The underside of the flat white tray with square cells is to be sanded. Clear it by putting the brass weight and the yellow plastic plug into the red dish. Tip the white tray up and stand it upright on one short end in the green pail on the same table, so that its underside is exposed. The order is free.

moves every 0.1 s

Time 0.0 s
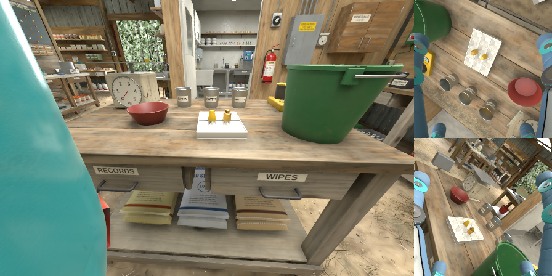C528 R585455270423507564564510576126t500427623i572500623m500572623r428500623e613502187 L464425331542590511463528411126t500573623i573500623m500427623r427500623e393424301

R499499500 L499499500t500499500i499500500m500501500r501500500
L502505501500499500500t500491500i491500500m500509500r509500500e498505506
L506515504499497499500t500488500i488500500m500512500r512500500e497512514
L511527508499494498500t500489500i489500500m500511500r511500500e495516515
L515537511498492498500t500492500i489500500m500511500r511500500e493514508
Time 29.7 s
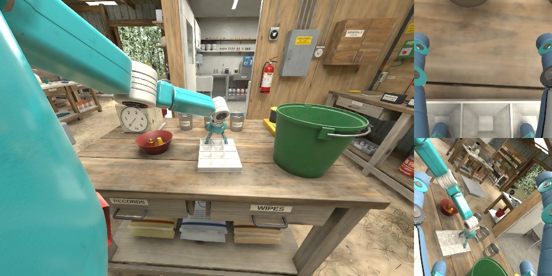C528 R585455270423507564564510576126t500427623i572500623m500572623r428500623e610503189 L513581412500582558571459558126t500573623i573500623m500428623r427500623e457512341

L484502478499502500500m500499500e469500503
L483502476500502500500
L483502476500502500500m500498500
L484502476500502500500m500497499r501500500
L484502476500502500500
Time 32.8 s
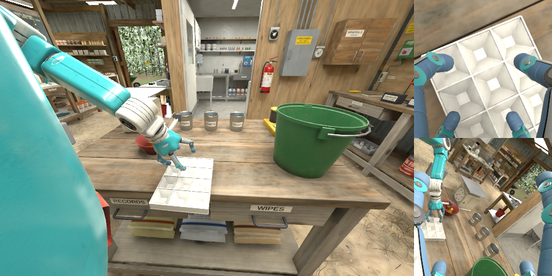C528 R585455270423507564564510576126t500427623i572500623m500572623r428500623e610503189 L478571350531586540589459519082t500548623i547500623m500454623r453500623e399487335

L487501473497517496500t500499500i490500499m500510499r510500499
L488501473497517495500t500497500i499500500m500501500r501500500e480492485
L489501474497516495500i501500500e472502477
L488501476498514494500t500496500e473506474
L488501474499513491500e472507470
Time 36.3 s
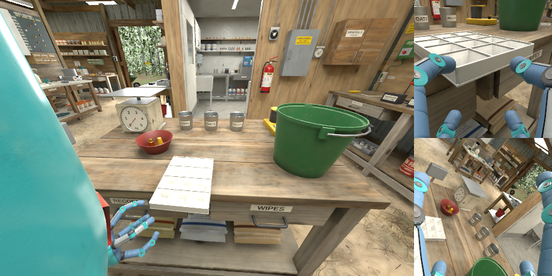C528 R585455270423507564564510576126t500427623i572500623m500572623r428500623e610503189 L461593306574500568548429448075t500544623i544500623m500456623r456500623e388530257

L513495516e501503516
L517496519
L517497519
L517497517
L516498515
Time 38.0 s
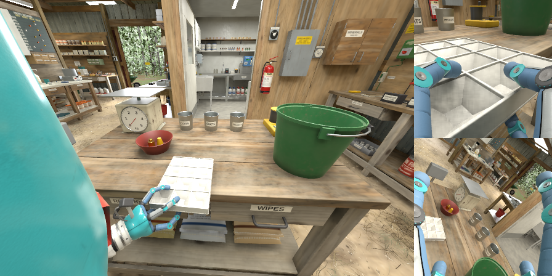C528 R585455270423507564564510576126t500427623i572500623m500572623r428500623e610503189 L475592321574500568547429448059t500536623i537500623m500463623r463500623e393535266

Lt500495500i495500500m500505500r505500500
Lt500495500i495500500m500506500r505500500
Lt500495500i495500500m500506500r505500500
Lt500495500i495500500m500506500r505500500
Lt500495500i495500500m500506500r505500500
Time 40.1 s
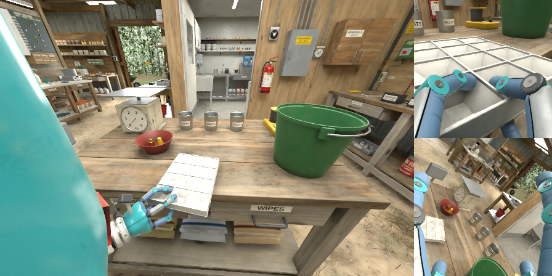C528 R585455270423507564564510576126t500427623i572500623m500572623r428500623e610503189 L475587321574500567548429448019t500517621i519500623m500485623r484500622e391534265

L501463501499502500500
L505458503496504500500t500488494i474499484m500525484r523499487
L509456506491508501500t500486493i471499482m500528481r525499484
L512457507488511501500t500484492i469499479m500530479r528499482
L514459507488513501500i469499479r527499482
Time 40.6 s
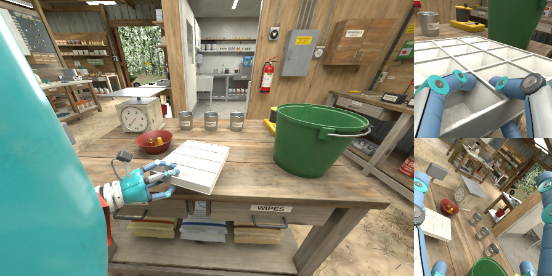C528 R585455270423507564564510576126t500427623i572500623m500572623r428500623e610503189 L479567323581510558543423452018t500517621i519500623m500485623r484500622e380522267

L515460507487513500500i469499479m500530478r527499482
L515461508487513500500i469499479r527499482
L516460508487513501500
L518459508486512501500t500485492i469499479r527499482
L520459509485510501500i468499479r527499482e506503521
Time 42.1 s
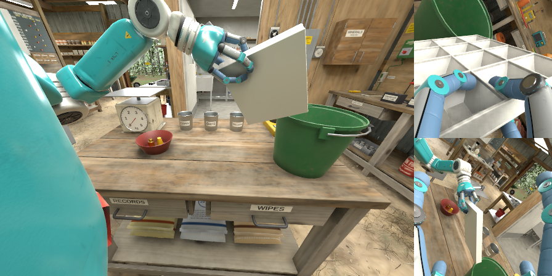C528 R585455270423507564564510576126t500427623i572500623m500572623r428500623e610503189 L526501341590544507540413529018t500517621i519500623m500486623r485500622e414518329

L539465514484491503500i469498479m501530477r527498482
L540467514484490504500i469497479m501530477r527497482
L540470514485489504500i469497479m501530477r526497482
L540473515487488504500i469497479m501530477r526497482
L541476515488488505500i469497479m501530477r526497482
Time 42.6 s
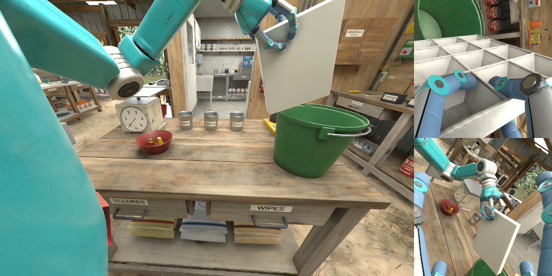C528 R585455270423507564564510576126t500427623i572500623m500572623r428500623e610503189 L548486350583554511538429560018t500517621i519500623m500486623r485500622e445506345

L541479514489487506500i469497479m501530477r526497482
L541483514490486506500i469497479m501530477r526497482
L541487514491485506500i469497479m501530477r526497483
L541490514492485507500i469497479m501530477r526497483
L540493514493485507500i469497479m501531477r526497483
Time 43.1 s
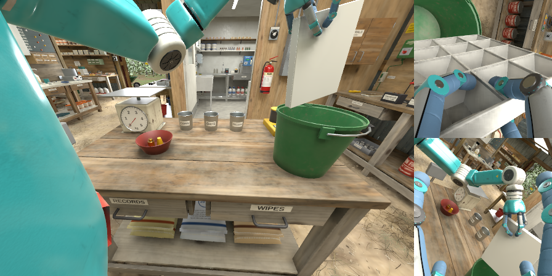C528 R585455270423507564564510576126t500427623i572500623m500572623r428500623e610503189 L571480358570568521527447580018t500517621i519500623m500486623r485500622e474490345

L539497513494484507500i469497479m501531477r526497483
L538499513496484508500t500486493i469497479m502531477r526497483
L536499512496485508500i469497479m502531476r526497483
L530499510497488506500i469497479m502531476r526496483
L521499507498491504500i469497479m502531476r526496483
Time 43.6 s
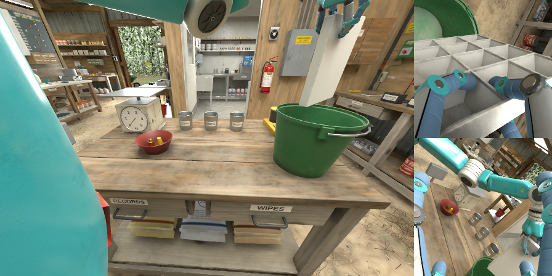C528 R585455270423507564564510576126t500427623i572500623m500572623r428500623e610503189 L588480365554578531512457589018t500517621i519500623m500486623r485500622e497473334

L511499504499495503500i469497479m502531476r526496483
L503498501500498501500i469496479m502531476r526496483
L500498500t500487493i469496479m502531476r526496483
Li469496479m502531476r526496484
Li469496478m502531475r526496483
Li469496478m502531475r526496483
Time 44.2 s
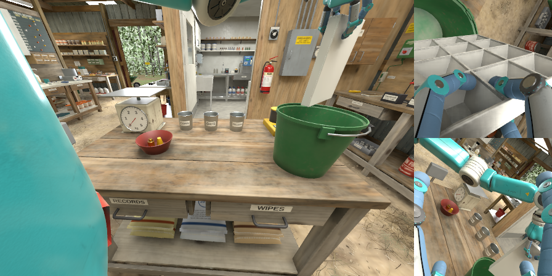C528 R585455270423507564564510576126t500427623i572500623m500572623r428500623e610503189 L592481366550580532509458590018t500517621i519500623m500486623r485500622e502469331

Li469496478m502531475r525496483
L498498498i469496478m502531475r525496483
L498497498500500500500i469496478m502531475r525496483
Li469496478m502531475r525496483
Li469496478m502531475r525496483
Li469496478m502531475r525496483
L499500499i469496478m502531475r525496484
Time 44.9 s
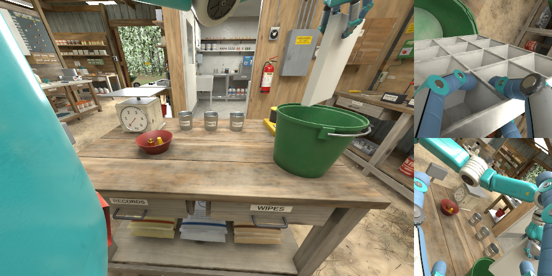C528 R585455270423507564564510576126t500427623i572500623m500572623r428500623e610503189 L591480366550580532509458590018t500517621i519500623m500486623r485500622e502469331

L500510498499501500500i469496478m502531475r525496484
L502521497498501501500i469496478m502531475r525496484
L503532497497501501500i469496478m502531475r525496484
L502538497498501501500i469496478m502531475r525496484
L500542498t500488494i469496478m502532475r525496484
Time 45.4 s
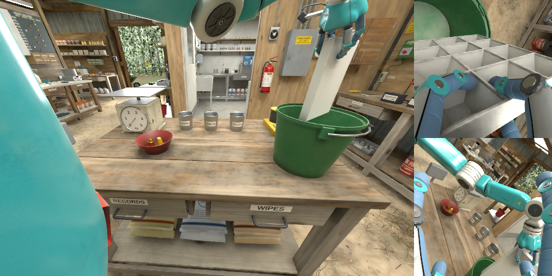C528 R585455270423507564564510576126t500427623i572500623m500572623r428500623e610503189 L593495365549582529511462592018t500517621i519500623m500486623r485500622e501476331

L499543498499500500500i469496478m502532475r525496484
L499544498i469496478m502531475r525495484e496529498
L499544499i469496478m502531475r525495484e496529496
L499543499i469496478m502531475r525495484
L499541499i469496478m502532475r524495485
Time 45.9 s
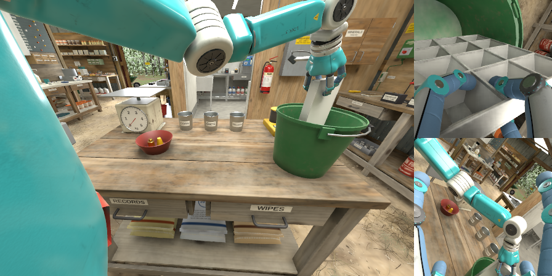C528 R585455270423507564564510576126t500427623i572500623m500572623r428500623e610503189 L593520365549583528511463592018t500517621i519500623m500486623r485500622e498492330

L499536499i469496478m502532475r524495485
L499530499i469496478m502531475r524495485
L499524499i469496478m502531475r524495485
L498520499i469496478m502531475r524495485
L499515499i469496478m503531475r524495485
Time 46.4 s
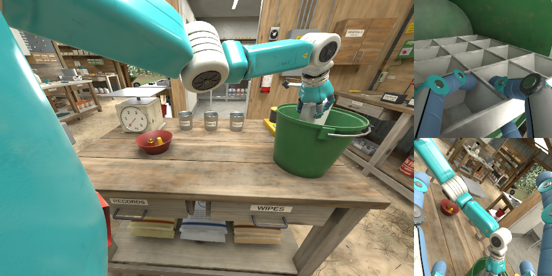C528 R585455270423507564564510576126t500427623i572500623m500572623r428500623e610503189 L593537365549583528511463592018t500517621i519500623m500486623r485500622e498499328

L499512499i469495478m503531475r524495485
L499511499i469495478m503532474r524495485
L499509499i468495478m503532474r524495485
L499504499i468495478m503531475r524495485
Li469495478m503531475r524495485
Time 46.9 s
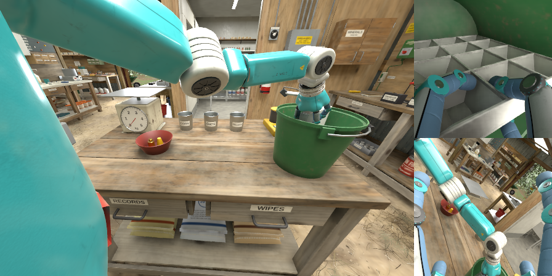C528 R585455270423507564564510576126t500427623i572500623m500572623r428500623e610503189 L593543365549582528511462592018t500517621i519500623m500486623r485500622e498501326

Lt501488494i469495478m503531475r524495485
Li469495478m503531475r524495485
L499502500t500491496i475498485m502525483r518498490
Lt500497499i491498496m501509495r507498497
Lt500501500i501500500m500499500r499500500
Lt500502500i502500500m500498500r498500500
Lt500503500i504500501m500497500r497500500
Lt500504500i505500501m500496500r496500500
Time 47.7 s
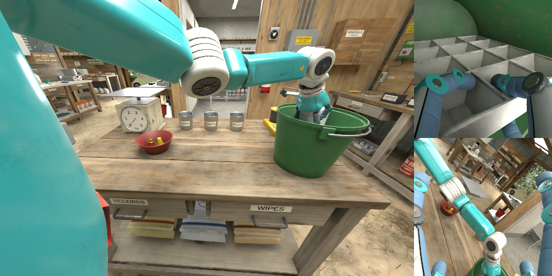C528 R585455270423507564564510576126t500427623i572500623m500572623r428500623e610503189 L593543365550582528511462592024t500520622i520500622m500483623r482500622e498501326

Lt500514501i515500501m500483500r485500501
Lt500522501i526500500m500471499r473500500
L499499499t500517501i524500499m500476499r479500500
Li523500499m500488499r488500500
Li520500500m500498500
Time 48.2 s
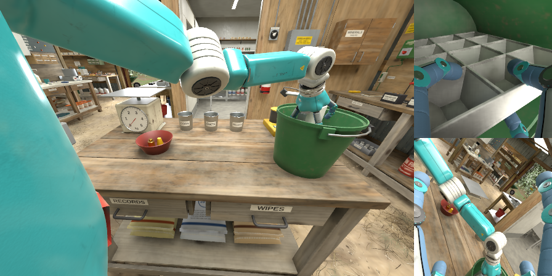C528 R585455270423507564564510576126t500427623i572500623m500572623r428500623e610503189 L593543365550582528511462592071t500541623i537500621m500457622r458500623e498501326

Lt500501500i519500500
L497501499i518500501
L493495497
L489485495i506500501
L486475492i492500501
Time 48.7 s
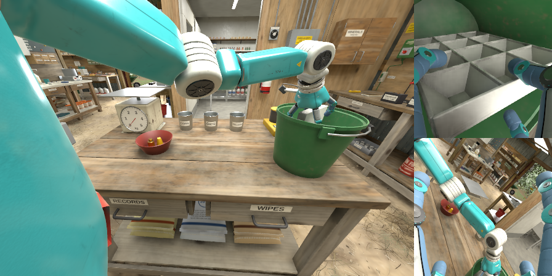C528 R585456270423507564564510576126t500427623i572500623m500572623r428500623e610503189 L591540364549583528511462592070t500542623i554500622m500458623r458500623e495502328

L483471490i489500501
L480465489i490500501
L477460487
L476459486e485497511
L477462487
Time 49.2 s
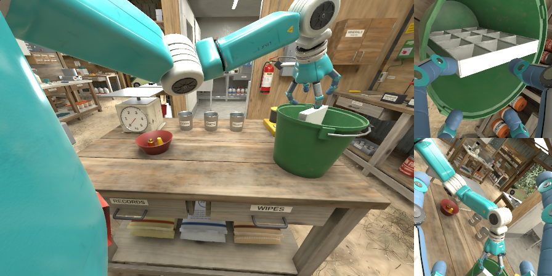C528 R585455270423507564564510576126t500427623i572500623m500572623r428500623e610503189 L580521357549582528511462592070t500542623i542500623m500458623r458500623e485502336

L483471491
R499499499 L489480494
L494490496
L498496498
hold
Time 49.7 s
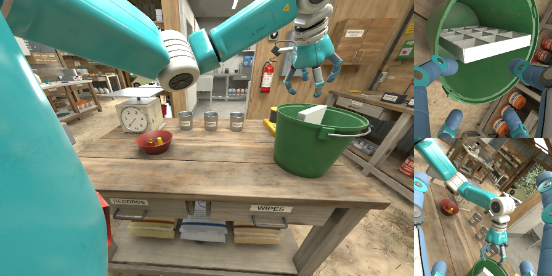C528 R585456270423507564564510576126t500427623i572500623m500572623r428500623e610503189 L574513355549582528511462592070t500542623i542500623m500458623r458500623e482500338

hold
hold
hold
hold
hold
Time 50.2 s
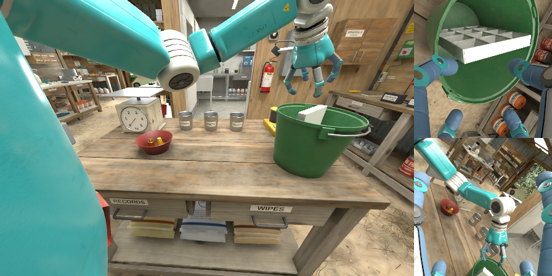C528 R585456270423507564564510576126t500427623i572500623m500572623r428500623e610503189 L575513355549583528511462592070t500542623i542500623m500458623r458500623e482500338

hold
hold
hold
hold
hold
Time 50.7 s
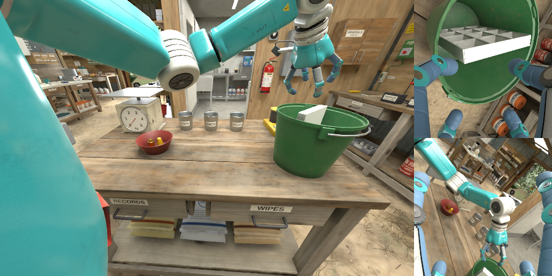C528 R585456270423507564564510576126t500427623i572500623m500572623r428500623e610503189 L575513355549583528511462592070t500542623i542500623m500458623r458500623e482500338

done
